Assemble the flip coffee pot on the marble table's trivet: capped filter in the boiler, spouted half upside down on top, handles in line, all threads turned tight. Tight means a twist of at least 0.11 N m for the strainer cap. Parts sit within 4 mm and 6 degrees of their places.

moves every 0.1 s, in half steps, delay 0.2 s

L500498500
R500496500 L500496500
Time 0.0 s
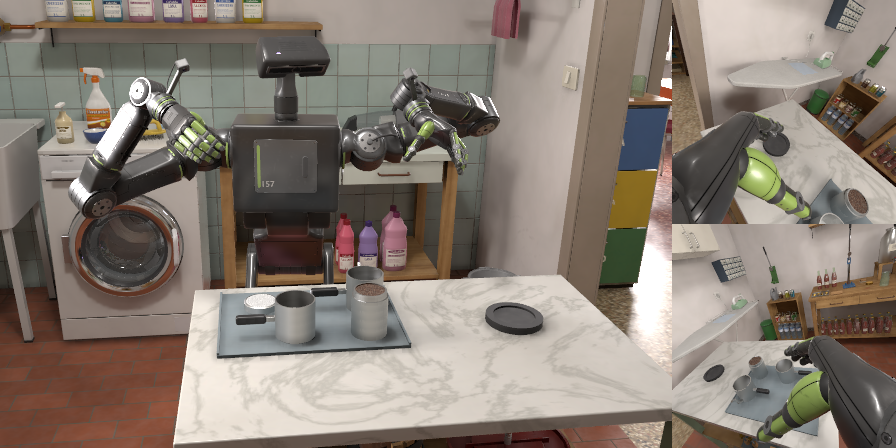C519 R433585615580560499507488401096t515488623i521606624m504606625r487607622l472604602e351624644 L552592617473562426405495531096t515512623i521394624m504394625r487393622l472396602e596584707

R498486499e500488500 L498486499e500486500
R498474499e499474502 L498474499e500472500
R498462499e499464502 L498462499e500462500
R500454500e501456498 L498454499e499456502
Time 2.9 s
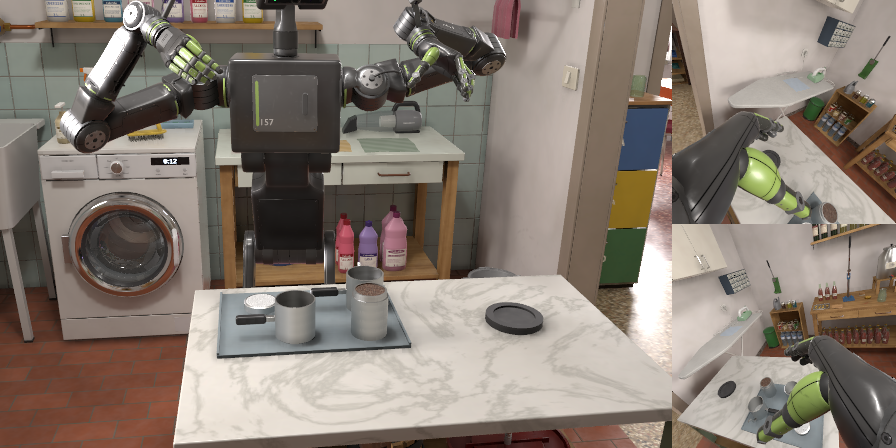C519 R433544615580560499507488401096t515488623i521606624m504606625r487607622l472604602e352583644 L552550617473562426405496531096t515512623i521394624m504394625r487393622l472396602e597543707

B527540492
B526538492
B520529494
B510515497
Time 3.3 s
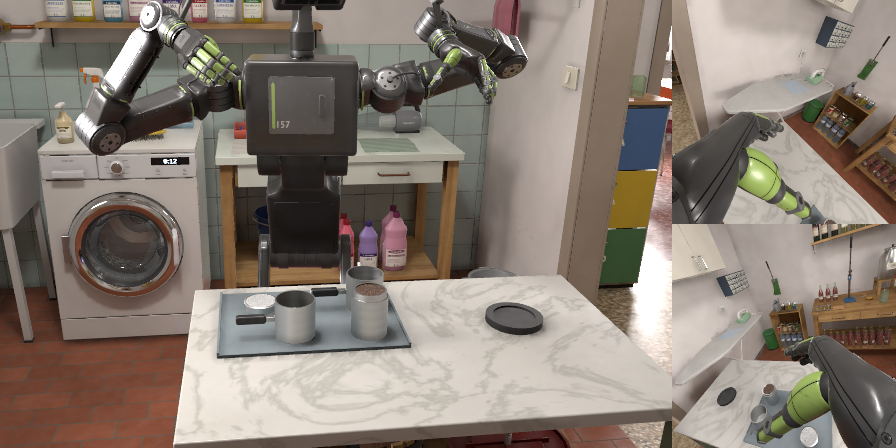C519 R446544606580560497505488401096t515488623i521606624m504606625r487607622l472604602e365582636 L566551605471562427406495533096t515512623i521394624m504394625r487393622l472396602e611544695

hold
hold
hold
hold
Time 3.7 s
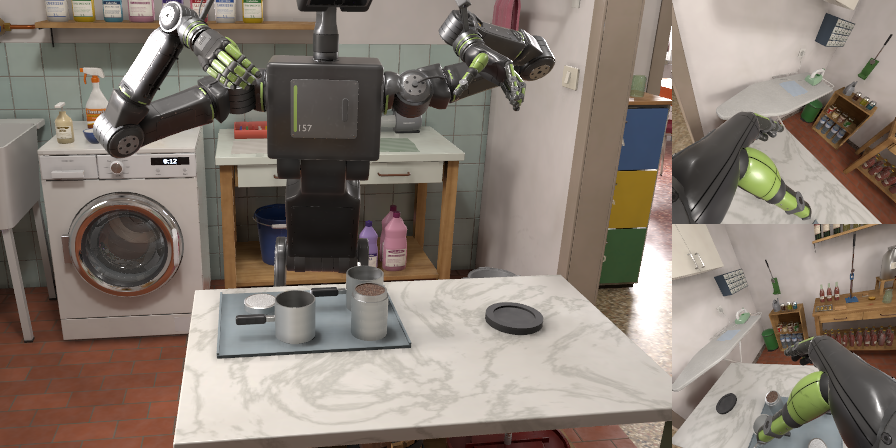C519 R454544600580560496504488401096t515488623i521606624m504606625r487607622l472604602e372583634 L573551599470562428406495534096t515512623i521394624m504394625r487393622l472396602e618542689

hold
hold
hold
hold
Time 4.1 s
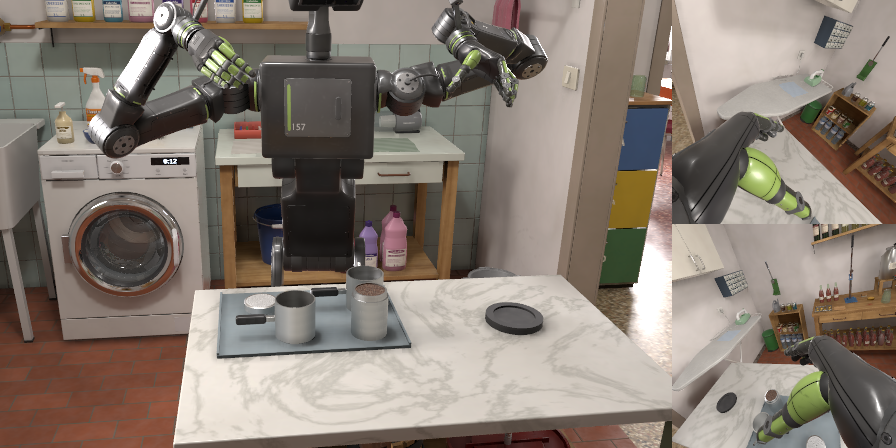C519 R452544601580560496504488401096t515488623i521606624m504606625r487607622l472604602e372583633 L572550600471562427406496534096t515512623i521394624m504394625r487393622l472396602e618543688

hold
R497498503501500498500 L495498502500502500500
R496496499506496490500 L486510492503510508500
R495494496514488480500 L473522481508520518500
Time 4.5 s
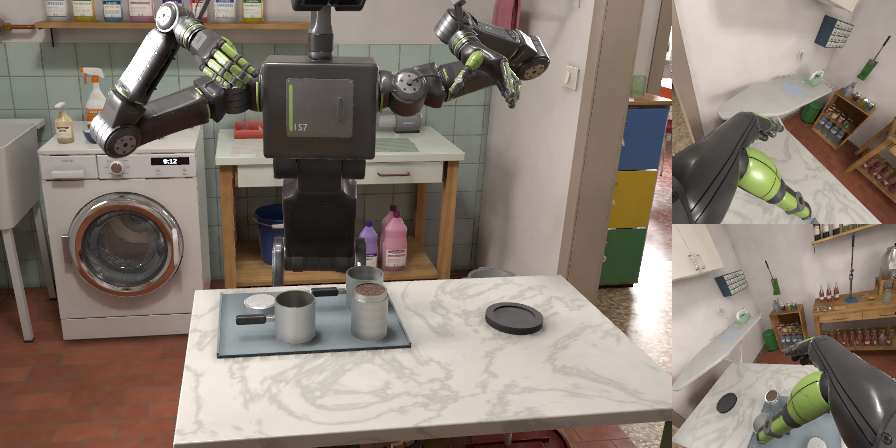C519 R453544601580560496504488401096t515488623i521606624m504606625r487607622l472604602e372583633 L572551599471562427406495534096t515512623i521394624m504394625r487393622l472396602e619543688

R490492492530478462500 L451542466513534533500
R487490489541472445500 L428558453516550543500
R486488486546468436500 L417566449515558544500
R486488486549466433500e556586498 L414566450513562539500
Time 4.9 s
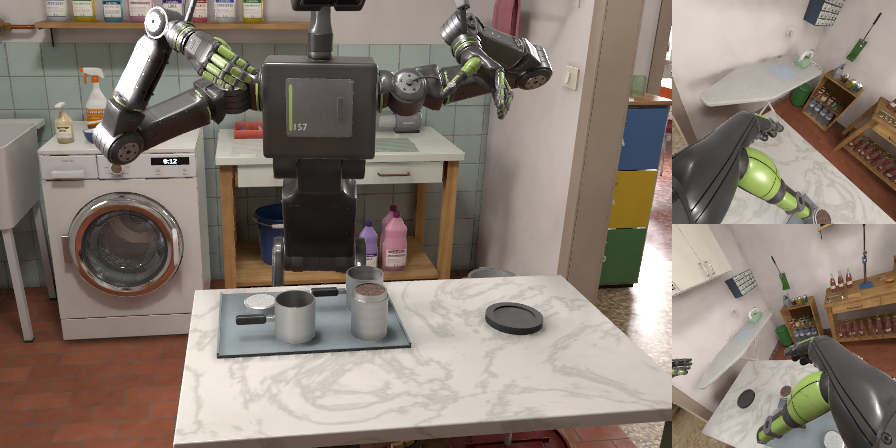C519 R452542601588546510512499401096t515488623i521606624m504606625r487607622l472604602e374589634 L565556596451561437414480547096t515512623i521394624m504394625r487393622l472396602e621552682

R487488491550464431500 L411566457507566526500
R490488494548464431500 L406564466497570514500
R491488496549464433500 L401564474486574503500
R491488495551464434500 L399564478477576493500
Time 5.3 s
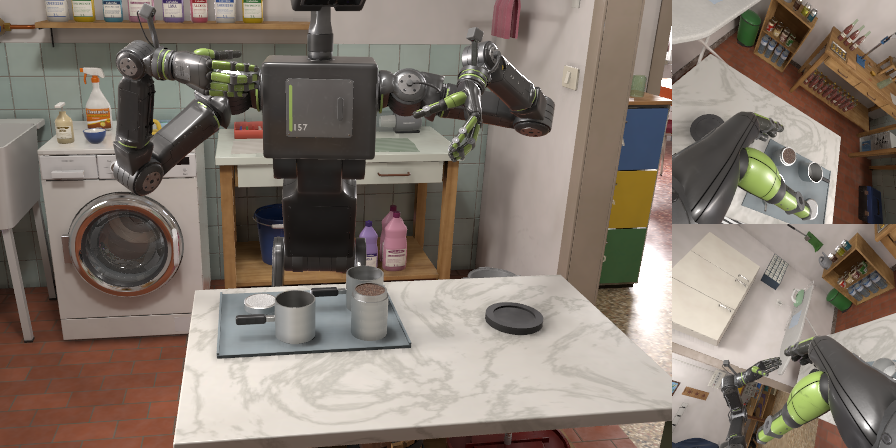C519 R449538599591489540542520411096t515488623i521606624m504606625r487607622l472604602e385608634 L545571586415547476453455576096t515512623i521394624m504394625r487393622l472396602e619578664

R488490491554464437500 L405568474473568487500
R484494485556464442500 L413572469473556487500t500499500i500501500r500501500
R477496481559464448500 L423576462475540486500m500501500
R474498477563462454500 L432578454477524487500t500498501i500501501m500502500r500502500l500501501
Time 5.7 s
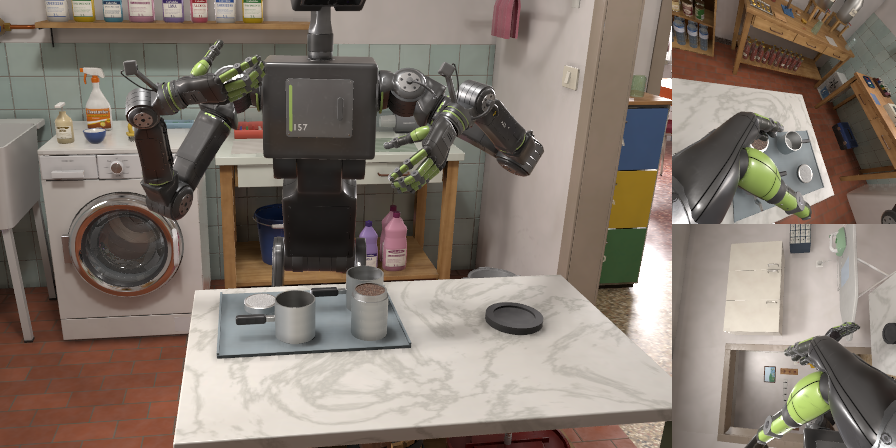C519 R446534597558432545574520436096t515488623i521606624m504606625r487607622l472604602e401623637 L523586581414548518501467595096t515512623i521394624m504394625r487393622l472396602e606597646

R468502471567458459500 L444582446481510488500t500499500r500501500
R462506464569456465500 L452588441482500491500m500502500r500501500
R457508462569454466500 L454590437482496491500i500501500m500501500r500501500
R457510462565454465500 L454590435483494489500t500499501m500501500l500501501
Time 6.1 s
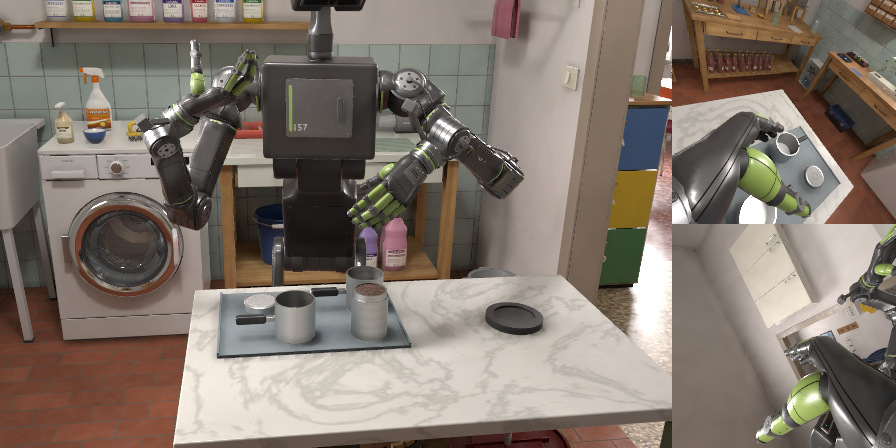C519 R438533589516402515594511469096t515488623i521606624m504606625r487607622l472604602e409631644 L508605571424559527520482596096t515510624i521396625m504395625r488395622l472397603e593607635

R463512469552458464500 L453588439482494491500t500499501i500499500r500501500
R469514475540464468500 L452586447482494491500
R479512483529474475500 L451574471486494492500
R487506491519482484500 L455556495491496495500
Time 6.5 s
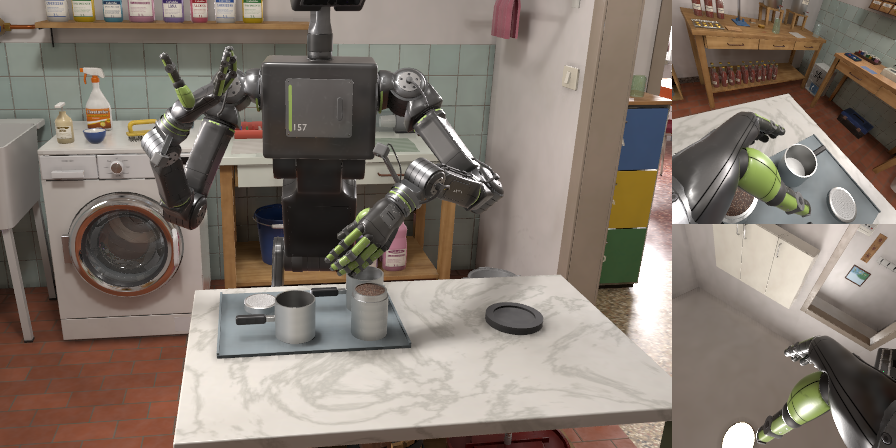C519 R428535579492405469599491504096t515488623i521606624m504606625r487607622l472604602e405633650 L497625557428567518518493598096t515510624i521400626m504396625r488396622l472398604e581615631

R494500498508492490500 L475530503
L495508502
R503498503500500500500 L504500501498498499500
hold
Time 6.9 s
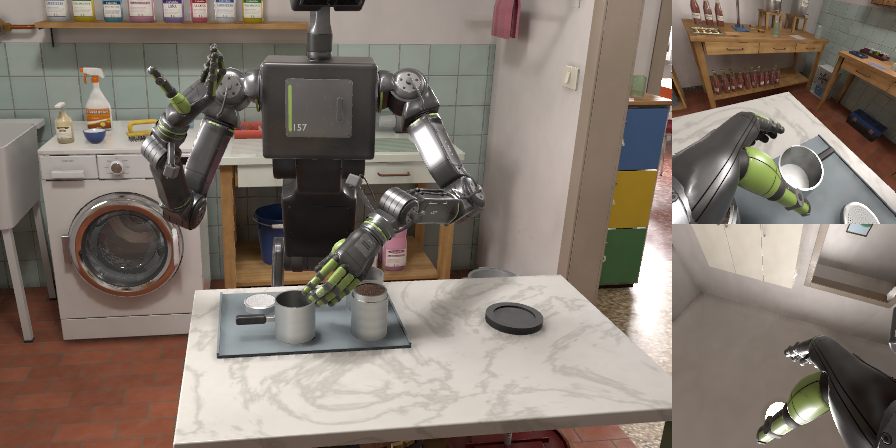C519 R424538576485413453596475515096t515488623i521606624m504606625r487607622l472604602e405634653 L488638553430570512516499599096t515509624i521397625m504397625r488396622l472399604e572620631

hold
R501498503
hold
R503496503 L503496503
R502496505
R502496505
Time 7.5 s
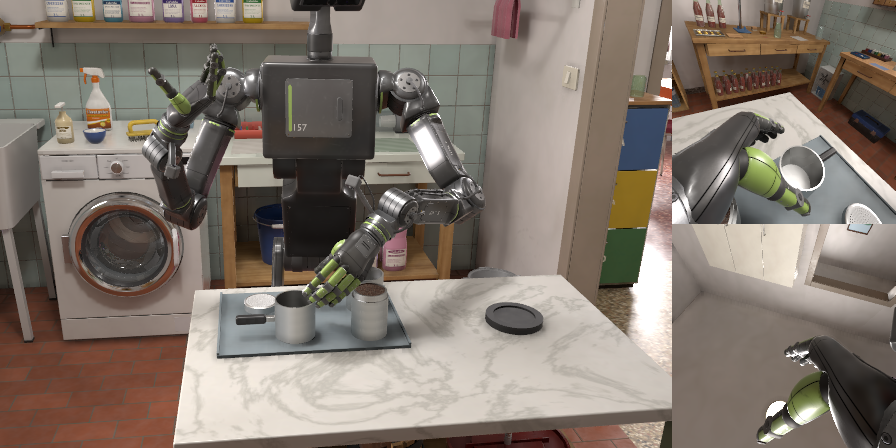C519 R424538576485413453596475515096t515488623i521606624m504606625r487607622l472604602e405634653 L488638553430571511515499599096t515509624i521397625m504397625r488396622l472399604e572620631

hold
hold
L487516499
L472534500
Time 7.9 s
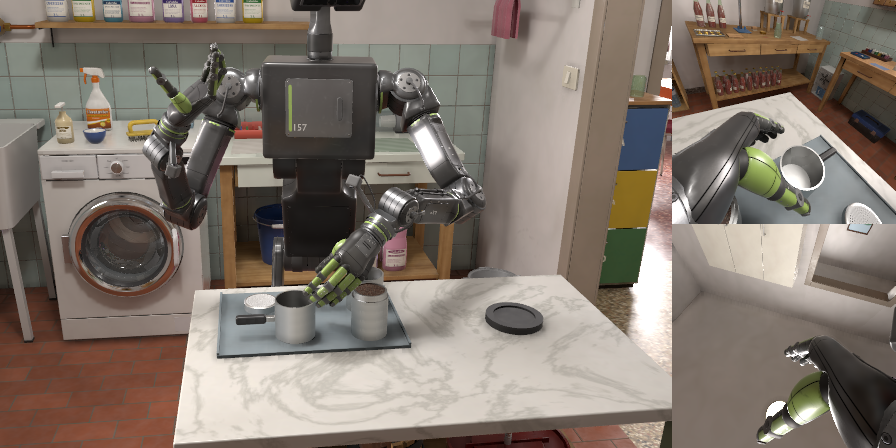C519 R425538576485413453596475515096t515488623i521606624m504606625r487607622l472604602e405634653 L488638554430571511515499599096t515509624i521397625m504397625r488396622l472399604e573620631

L463542503499500497500
L463538503
L468530505
L476522506t500494500i500506500m500506500r500506500l500505502
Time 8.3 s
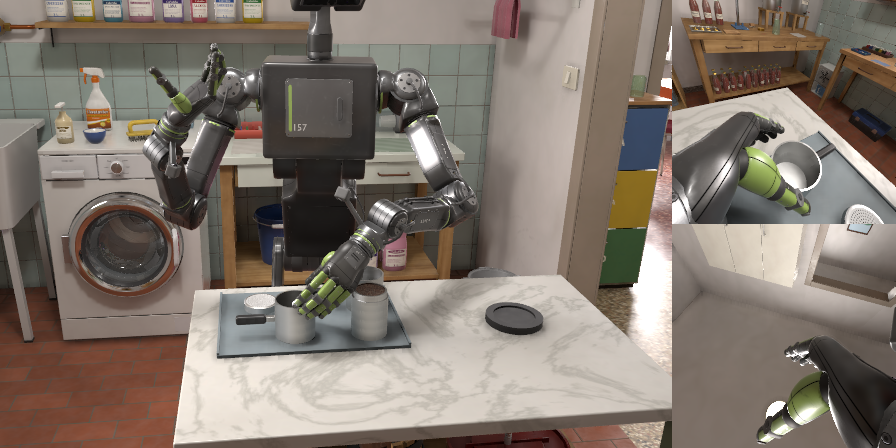C519 R425538576485413453596475515096t515488623i521606624m504606625r487607622l472604602e405634653 L482646553431571511516499599096t515509624i521397625m504397625r488396622l472399604e568622631

L485514505t500488500i500512500m500512500r500512500l500510505
L492506503i500511500m500512500r500512500l500510504
L497502503t499504499i500499500m500506500r500505500l500502501
Lt500495501i500504501m500501500l500498499
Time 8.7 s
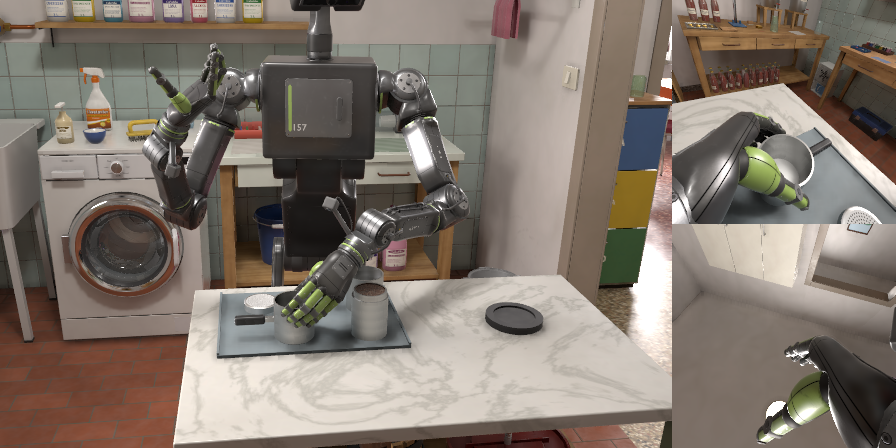C519 R425538576485413453596475515096t515488623i521606624m504606625r487607622l472604602e405634653 L477650554431572511516500599080t516501626i521406625m504405625r488405622l472407608e563624632

Lt501477503i500511501m500503500
Lt501463501i499518501m500507500
L502494501m500510500r500501500
L502486501t500469498i499521500m500513499r500506500l499498500
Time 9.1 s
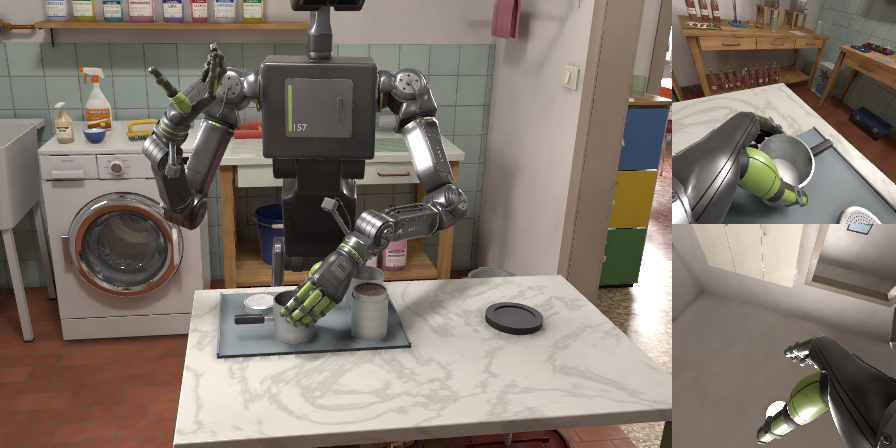C519 R425538576485413453596475515096t515488623i521606624m504606625r487607622l472604602e405634653 L477651554431572511515500599077t516499626i521407626m504406625r488407622l473410609e563625632

L502470501t500471498m500514499
L502458501i500522500r500507500
L501462503i500520500
L501470503
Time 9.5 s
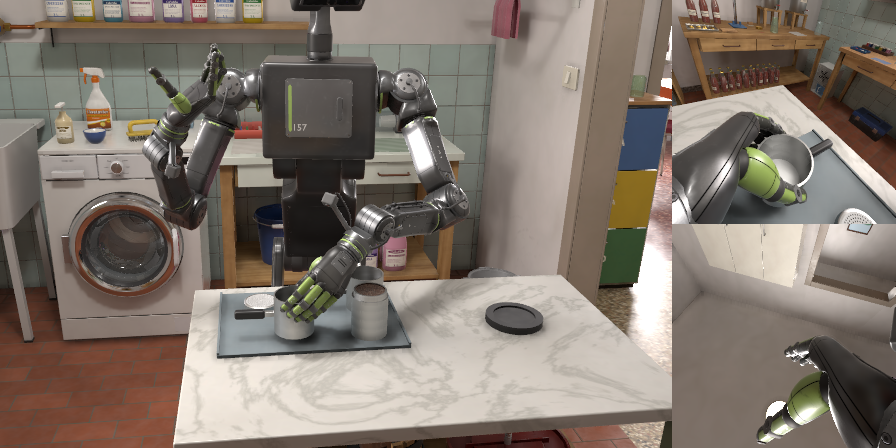C519 R425538576485413453596475515096t515488623i521606624m504606625r487607622l472604602e405634653 L477647554431572511515500599075t515497626i521408626m504406625r487409621l472409608e563624631

hold
hold
L501498503
hold
